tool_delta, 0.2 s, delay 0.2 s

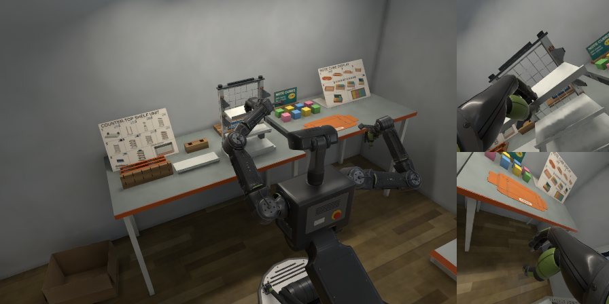R 713 931 1474, 2 100 8, 11 -8 99, 42, tips 15 18 124, 24 75 125, 6 75 125, -10 40 66, -21 39 59. L 87 740 1585, -18 84 51, 29 54 -79, 0, tips 16 -39 124, 23 -52 126, 4 -52 124, -12 -53 121, -27 -49 109. Base. Camera 1798, -4 53 85, 100 7 0

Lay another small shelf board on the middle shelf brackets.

R500500500500500500500t500499500m500501500r500500500l500500500 L499495502502500500501t501479491i497512494m501507496r500502499l500500500 B500500500
